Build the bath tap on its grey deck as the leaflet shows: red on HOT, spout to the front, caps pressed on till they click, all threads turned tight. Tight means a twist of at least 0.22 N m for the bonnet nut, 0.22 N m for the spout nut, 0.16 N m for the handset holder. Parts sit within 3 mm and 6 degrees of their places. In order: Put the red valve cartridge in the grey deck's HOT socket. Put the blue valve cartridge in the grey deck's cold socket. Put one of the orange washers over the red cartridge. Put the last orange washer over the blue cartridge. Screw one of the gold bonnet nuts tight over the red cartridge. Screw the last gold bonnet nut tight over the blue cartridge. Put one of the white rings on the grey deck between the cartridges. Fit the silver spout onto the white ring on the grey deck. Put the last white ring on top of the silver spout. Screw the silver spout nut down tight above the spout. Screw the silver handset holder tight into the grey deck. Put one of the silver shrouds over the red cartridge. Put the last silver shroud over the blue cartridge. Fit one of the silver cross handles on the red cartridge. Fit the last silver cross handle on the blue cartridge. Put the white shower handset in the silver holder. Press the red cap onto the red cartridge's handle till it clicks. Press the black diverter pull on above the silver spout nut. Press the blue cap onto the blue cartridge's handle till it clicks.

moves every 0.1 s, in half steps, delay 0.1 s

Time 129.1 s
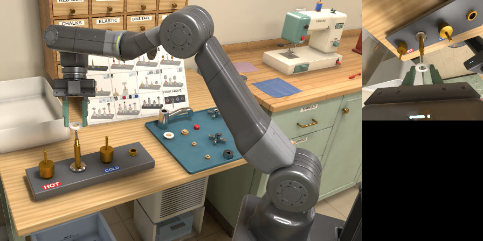C531 R441642470509587451598500519037e511562452

R503522499
R503546499
R501560498
R501560498
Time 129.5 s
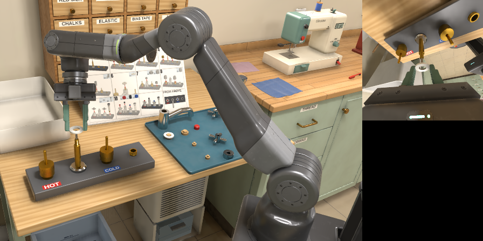C531 R441647470509586451598500519037e510563452

R503554499
R503548499
R503546499
R501548498
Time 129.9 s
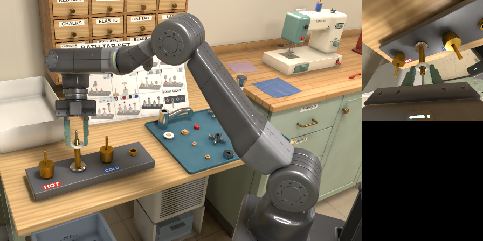C531 R441660470509586451598500519037e506567454

R501554498
R500556500
R503544499
R503526499
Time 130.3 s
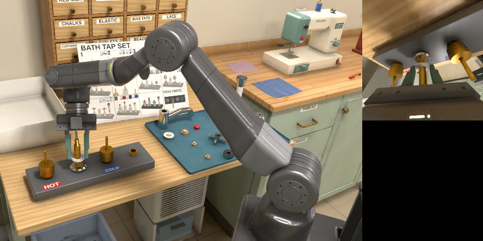C531 R441672470510586451598500519037e503572455

R503512499
hold
hold
R500498500500500500514
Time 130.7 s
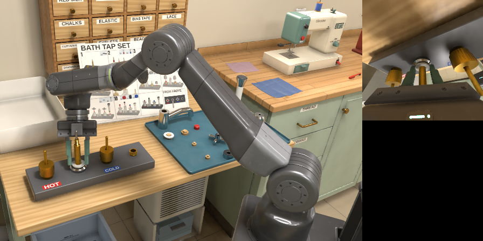C531 R441676470509587451598500519037e502574456

hold
R501498498
hold
hold
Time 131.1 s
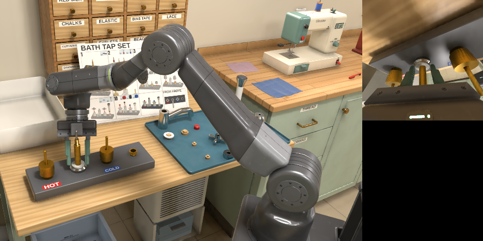C531 R441676470509586451598500519050e501574456

hold
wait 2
R503470499
R503438499
R503410499
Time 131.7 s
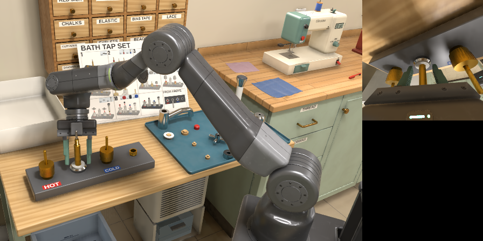C531 R441673470509586451598500519051e502573455

R502398501
R507392507503494499500
R514394515503488499503
R527404528504480501500
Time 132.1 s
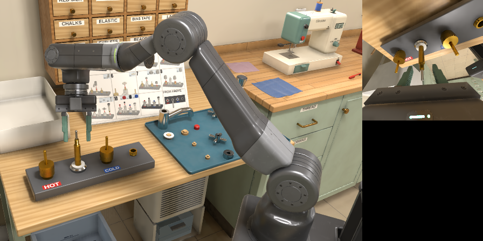C531 R441655470509587451598500519051e509565453

R537420542508472503500
R541446550508466503500
R544468552508464503500
R545490555509464504500
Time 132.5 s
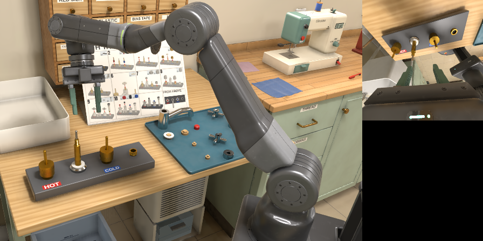C531 R448635479517590459592501539054e514560453

R545500555509464504500
R544508552508462506500
R542514553508462506500
R543518554508464506500
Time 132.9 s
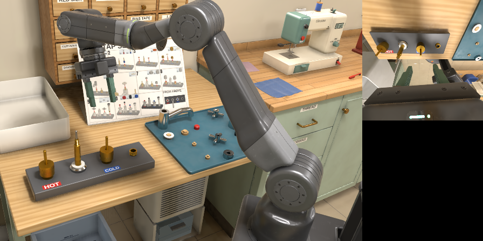C531 R458634491524593470577501563054e517558455

R543522554507464507500
R543522554507464507500
R541520554507464507500
R539520553506464509500
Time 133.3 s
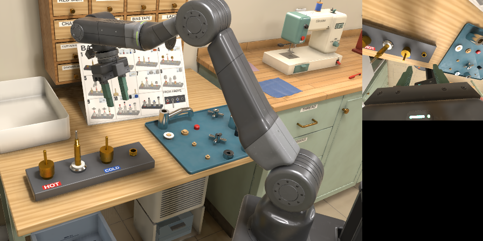C531 R467639504525595482557500582054e520556457

R542522553505464511500
R542522553505464511500
R539520553505464511500
R538520550503464509500
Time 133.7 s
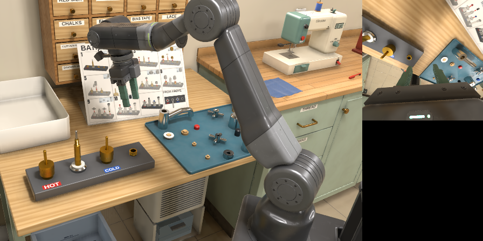C531 R475644514522597491535501594054e525554460

R538520550503464509500
R540520551503464509500
R540520551502464508500
R538522550500464510500
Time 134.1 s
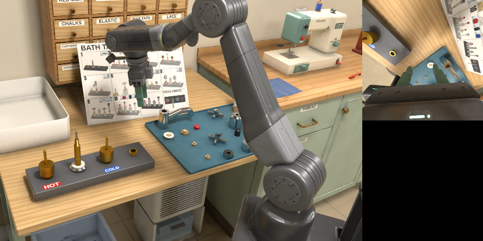C531 R484649528516599499504500600054e530553464

R538522550500464510500
R539522549500464510500
R539524549498464511500
R539526549498464511500
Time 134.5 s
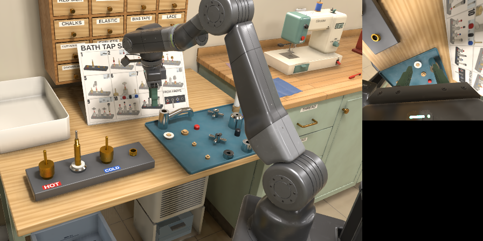C531 R492654539508600502477500597054e534553470

R536528546499464509500
R530530537498470506500
R522528527497478505500
R513516513
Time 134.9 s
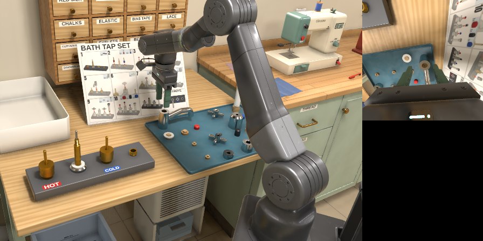C531 R500661549501600501452500588054e537556478

hold
R501498496502500501500
hold
hold
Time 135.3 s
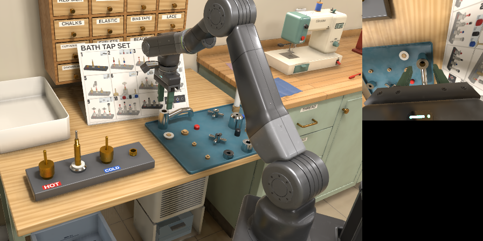C531 R502663551500600500448500586054e537558480

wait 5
R501516496500502500500
R501536496
R499548497500502500500
R501546498
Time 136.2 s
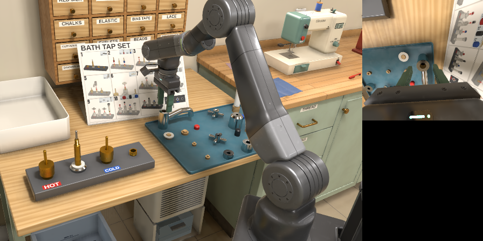C531 R502668551500600500449500586054e536559481

R502538497
R502526497
R501512498
hold
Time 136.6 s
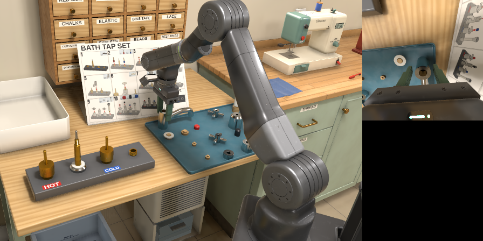C531 R501676551500600500450500586054e534562484

R501498498
R501498498500500500460
R501498498500500500460
R499498497500500500460
hold
R501498498500500500460
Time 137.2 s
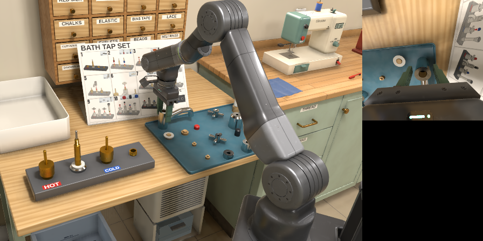C531 R501677551500600500450500586052e534563484

R502498497500500500490
R502498497500500500490
R502498497500500500490
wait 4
R501474498
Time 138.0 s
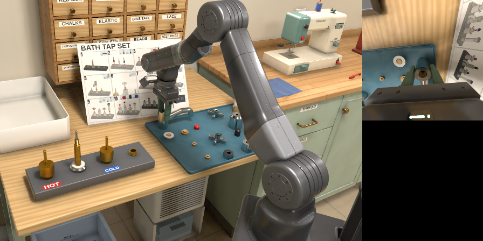C531 R501677551500600500450500586038e534563484

R501448498
R501428498
R499424494503502499500
R486428478501512498500
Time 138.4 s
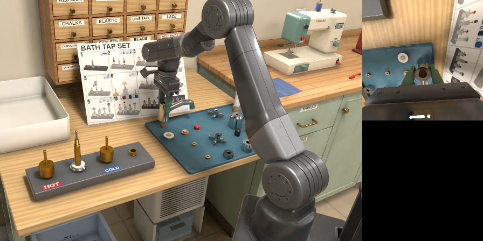C531 R501668551499600499450500586038e536559481

R470436458500522500500
R459450443500528500500
R455460435501534498500
R453468434501536498500
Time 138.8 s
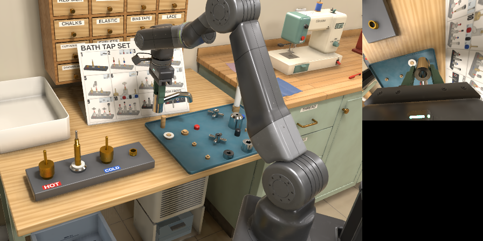C531 R494654541500600500466500594038e538553473

R453470434500536500500
R453472434500534500500
R451472433500534500500
R451474433500536500500
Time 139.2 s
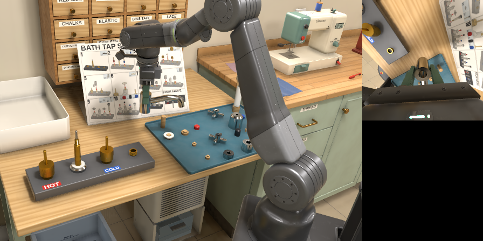C531 R483648527500600500493500600038e536549463

R453474434500536500500
R453474434500536500500
R453474434500534500500
R453474434500534500500
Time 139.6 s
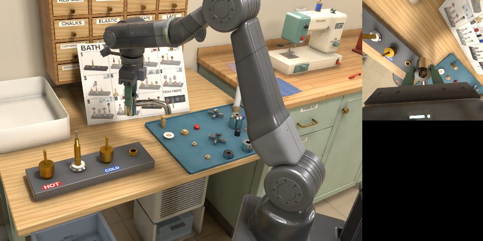C531 R472643513500600501521500598038e534546455

R453474434498536499500
R453474434498536499500
R453474434500536500500
R455476435500536500500
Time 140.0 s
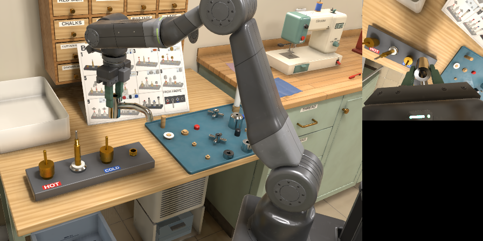C531 R461638499500600500547500588038e531545448

R455476435499534502500
R453476434499534502500
R453478434498536499500
R452482436498536499500
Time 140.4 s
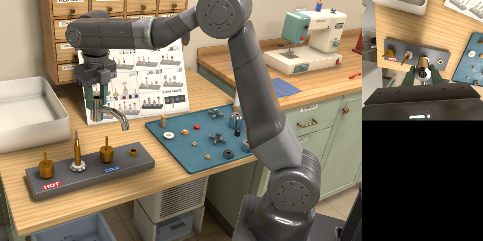C531 R451633484499600501569500572038e529545442

R455484438500534500500
R464492449500528500500
R474504463500520500500
R488504482
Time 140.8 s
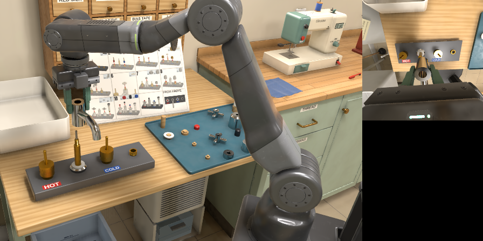C531 R441631472500600501585499553038e524547436

R499498494497502501500
hold
hold
hold
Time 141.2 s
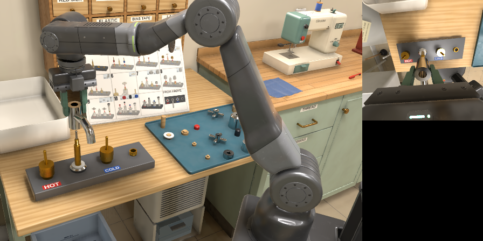C531 R440632471500600500586500551038e523548436

hold
hold
R504498501
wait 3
R501520498497498498500
R501544498495494497500
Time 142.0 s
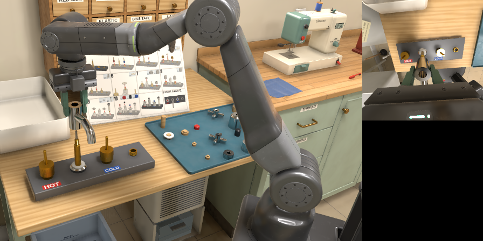C531 R441632471500600500586500551038e523548436

R502558501
R503558499
R504552498
R503546499
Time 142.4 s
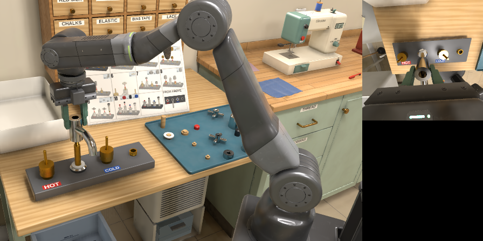C531 R440644471501600498584500554038e519551437

R503544499
R503546499
R503552499
R503554499
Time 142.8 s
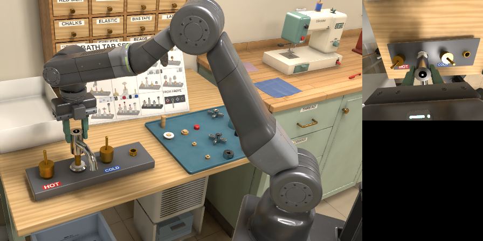C531 R440655471501600498584500554038e515554438

R503542499
R502524501
R503508499
hold
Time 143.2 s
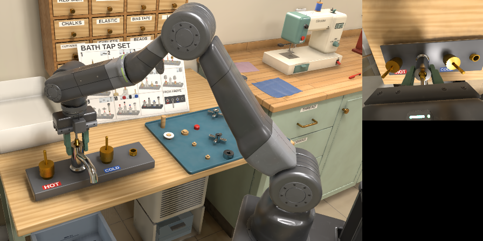C531 R440665471501600498584500554038e511557439

hold
R503498499500500500516
R503500499
hold
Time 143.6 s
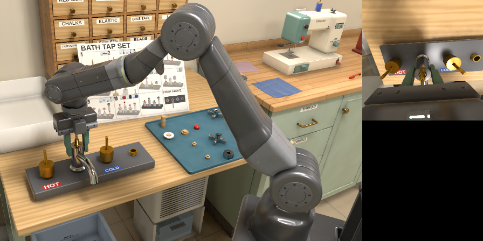C531 R441665471501600498584500554038e511558439

hold
hold
R500498500
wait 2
R503494499
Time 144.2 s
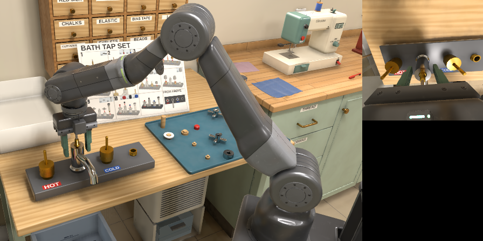C531 R440666471501600498584500554054e511558439

R503470499
R503442499
R502414501
R507398504500498500500
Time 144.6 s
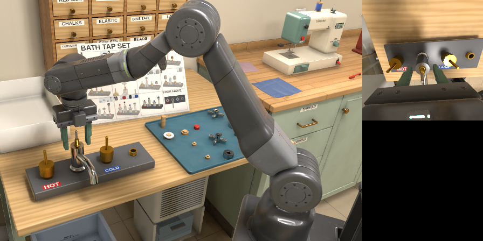C531 R441659471501600498584500554054e514555438

R528406524500490500500
R550428544500482500497
R567464562500478500500
R576496569500474500500
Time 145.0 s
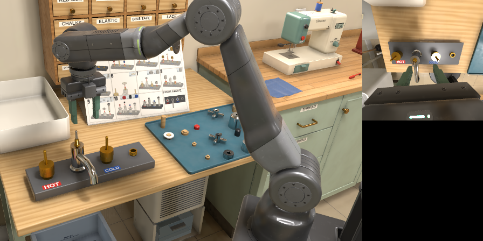C531 R448639478501600498579501561054e523548439

R579518573502472501500
R578528570503472499500
R576536569503472499500
R576540569502472501500
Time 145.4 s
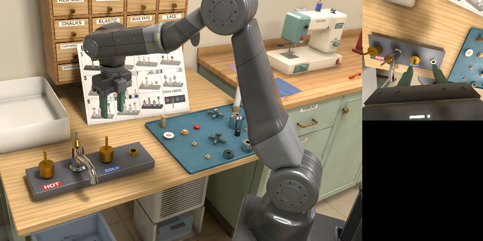C531 R463643492501600499566500575051e531545445

R576540569500474500500
R575540568501474498500
R575540568503474499500
R576540566502474501500
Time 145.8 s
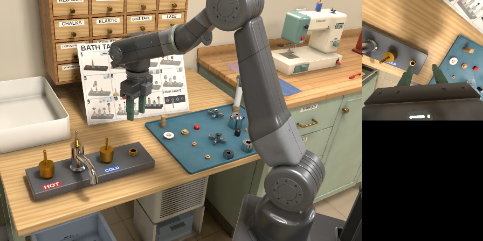C531 R481653509501600499547500588051e535545453

R576540566502474501500
R573542567502474501500
R572544566502474501500
R568546561500474500500
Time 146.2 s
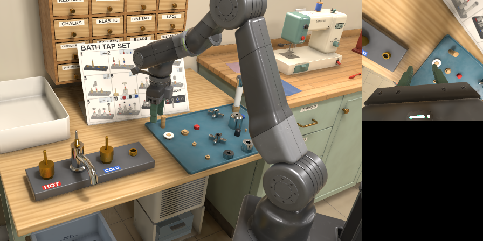C531 R497663525500600500528500596051e538547462

R552542545501482498500
R534534528503488499500
R518518510
R506504502
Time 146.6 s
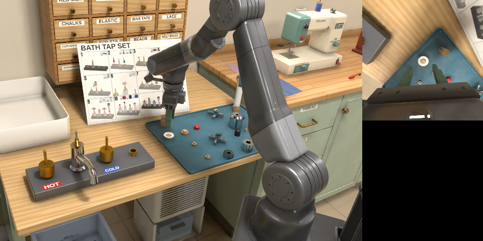C531 R507671534500600500516500599051e540551471

hold
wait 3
R501496496
R499496494
hold
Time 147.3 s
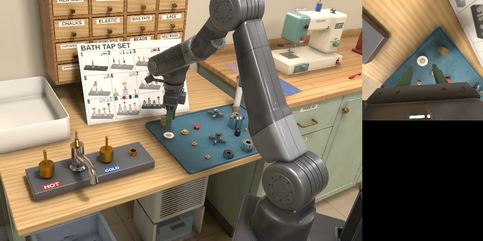C531 R508671534500600500516500599051e540551472

hold
hold
R501518498
R501538498
R500550500
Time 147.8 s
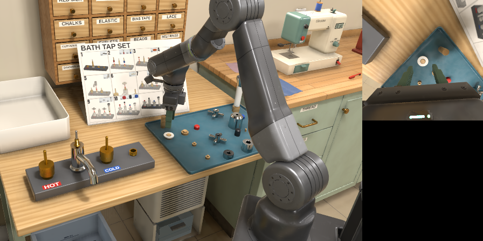C531 R507673533500600500516500599051e539552472

R501550498
R502542497
R502528497
R501512498
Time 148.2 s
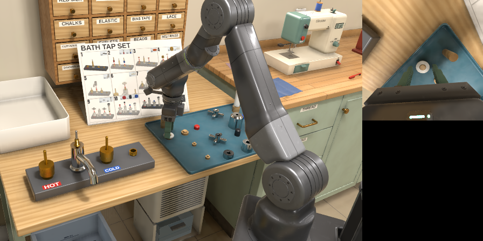C531 R507684534500600500516500599051e535557477

R501504498
hold
R501498498500500500493
hold
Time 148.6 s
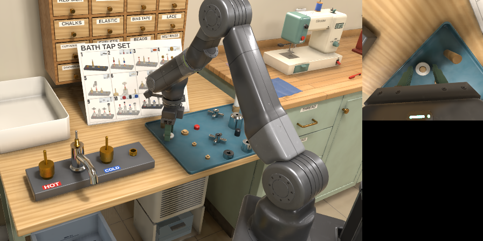C531 R507686534500600500516500599051e534558478

hold
hold
hold
R502498497500500500493
hold
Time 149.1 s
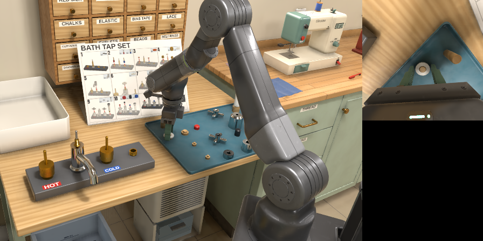C531 R507686534500600500516500599044e534558478

R501498498500500500493
hold
R501498498500500500493
hold
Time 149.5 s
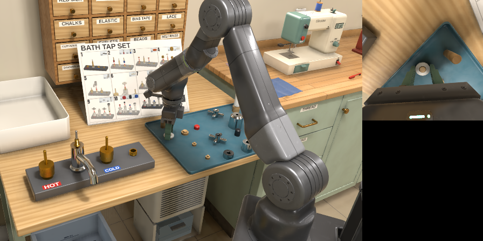C531 R507686534500600500516500599037e534558478

hold
R494474491500502500500
R484448482500506500500
R464436461500514500500
R445438446500522500500
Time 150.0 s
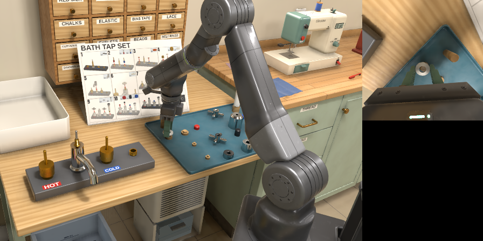C531 R506680532500600500518500598037e535555475

R435442436500524500500
R432446432500526500500
R432450432500526500500
R430450433499526502500
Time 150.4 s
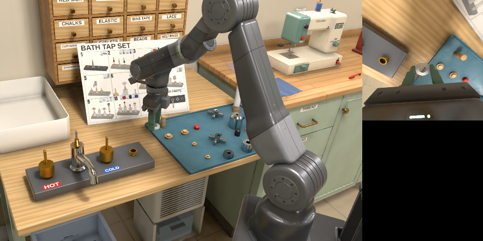C531 R494669521500600500533500594037e534549462

R430452433499526502500
R431452431499526502500
R431452431500526500500
R432452432500526500500
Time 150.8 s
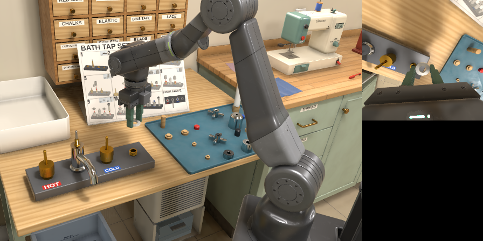C531 R478659506500600500551500586037e532546452

R430454433499526502500
R430454433499526502500
R431456431500528500500
R431458431500528500500
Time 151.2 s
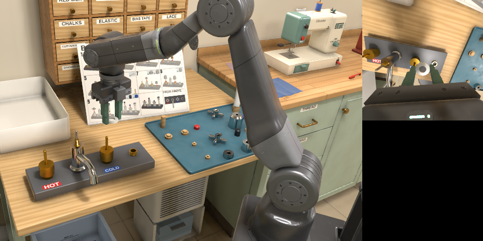C531 R462648492500600500568500574037e529546444

R429466430499526502500
R431478434499526502500
R449502451500520500500
R471518471500512500500
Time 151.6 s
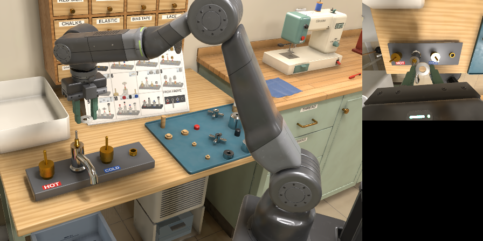C531 R445640475500600500583500556037e523548437

R489516488
hold
R503500499499500502500
hold
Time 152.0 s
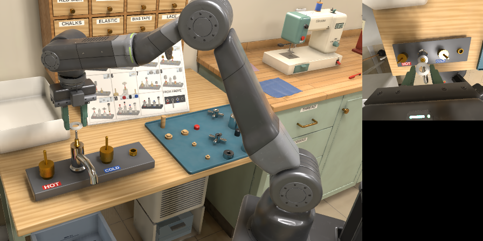C531 R440643471500600500586499551037e520550436

R502502501
R500520500
R501542498
R503556499
